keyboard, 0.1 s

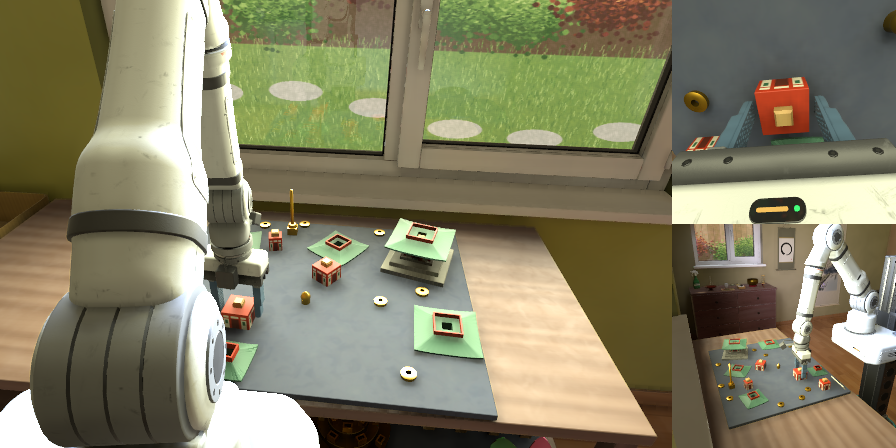R -168 556 624, 0 100 0, 99 0 -17, 65. Base. Camera 600, 1 51 86, 100 -2 0

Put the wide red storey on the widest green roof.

> f1
